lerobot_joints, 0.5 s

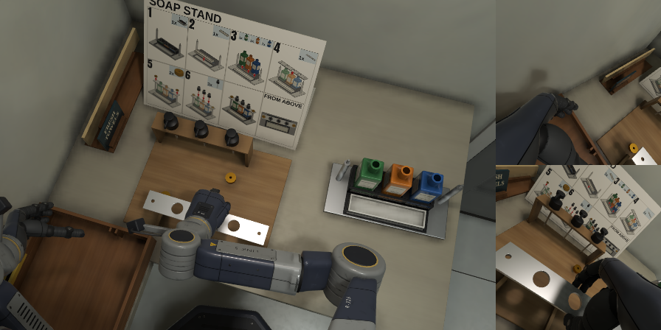R joints 8 44 -91 96 6 -98 94, 403 35 103, 2 0 -100, 98 -18 2, 39, tips 15 19 124, 24 73 126, 6 73 125, -10 41 56, -22 41 51. L joints 39 -8 6 134 22 -98 44, 340 304 197, 36 -56 -75, -44 -81 39, 96, tips 15 12 123, 21 -106 124, 4 -106 125, -13 -107 122, -28 -104 102. Torso joints 670. Base. Camera 173 -94 1072, 35 5 -94, 11 -99 -1
{"right_j1.pos": 7.8, "right_j2.pos": 43.9, "right_j3.pos": -91.1, "right_j4.pos": 96.3, "right_j5.pos": 5.9, "right_j6.pos": -97.8, "right_j7.pos": 94.1, "right_grip.pos": 40, "right_thumb_x.pos": 14.8, "right_thumb_y.pos": 18.8, "right_thumb_z.pos": 124.2, "right_index_x.pos": 23.7, "right_index_y.pos": 72.6, "right_index_z.pos": 125.5, "right_middle_x.pos": 6.0, "right_middle_y.pos": 72.6, "right_middle_z.pos": 125.3, "right_ring_x.pos": -10.2, "right_ring_y.pos": 41.4, "right_ring_z.pos": 56.4, "right_little_x.pos": -21.6, "right_little_y.pos": 41.1, "right_little_z.pos": 51.3, "left_j1.pos": 38.8, "left_j2.pos": -7.8, "left_j3.pos": 5.6, "left_j4.pos": 133.9, "left_j5.pos": 21.9, "left_j6.pos": -98.1, "left_j7.pos": 44.3, "left_grip.pos": 100, "left_thumb_x.pos": 15.1, "left_thumb_y.pos": 12.0, "left_thumb_z.pos": 123.1, "left_index_x.pos": 21.1, "left_index_y.pos": -105.7, "left_index_z.pos": 124.2, "left_middle_x.pos": 4.0, "left_middle_y.pos": -106.2, "left_middle_z.pos": 125.3, "left_ring_x.pos": -12.5, "left_ring_y.pos": -106.9, "left_ring_z.pos": 121.5, "left_little_x.pos": -28.1, "left_little_y.pos": -104.4, "left_little_z.pos": 102.2, "t1.pos": 669.8, "forward.pos": 0.0, "left.pos": 0.0, "turn_left.pos": 0.0}

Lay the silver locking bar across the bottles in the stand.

{"right_j1.pos": 32.4, "right_j2.pos": 49.0, "right_j3.pos": -96.9, "right_j4.pos": 109.4, "right_j5.pos": 10.8, "right_j6.pos": -94.0, "right_j7.pos": 82.2, "right_grip.pos": 25, "right_thumb_x.pos": 17.4, "right_thumb_y.pos": 47.3, "right_thumb_z.pos": 116.3, "right_index_x.pos": 22.7, "right_index_y.pos": 57.6, "right_index_z.pos": 122.5, "right_middle_x.pos": 6.0, "right_middle_y.pos": 58.6, "right_middle_z.pos": 121.3, "right_ring_x.pos": -10.2, "right_ring_y.pos": 43.4, "right_ring_z.pos": 55.4, "right_little_x.pos": -21.2, "right_little_y.pos": 40.8, "right_little_z.pos": 51.3, "left_j1.pos": 38.8, "left_j2.pos": -7.9, "left_j3.pos": 5.6, "left_j4.pos": 133.9, "left_j5.pos": 22.0, "left_j6.pos": -98.0, "left_j7.pos": 44.2, "left_grip.pos": 100, "left_thumb_x.pos": 15.1, "left_thumb_y.pos": 12.0, "left_thumb_z.pos": 123.1, "left_index_x.pos": 21.1, "left_index_y.pos": -105.7, "left_index_z.pos": 124.2, "left_middle_x.pos": 4.0, "left_middle_y.pos": -106.2, "left_middle_z.pos": 125.3, "left_ring_x.pos": -12.5, "left_ring_y.pos": -106.9, "left_ring_z.pos": 121.5, "left_little_x.pos": -28.1, "left_little_y.pos": -104.4, "left_little_z.pos": 102.2, "t1.pos": 670.1, "forward.pos": 0.0, "left.pos": 0.1, "turn_left.pos": 0.0}
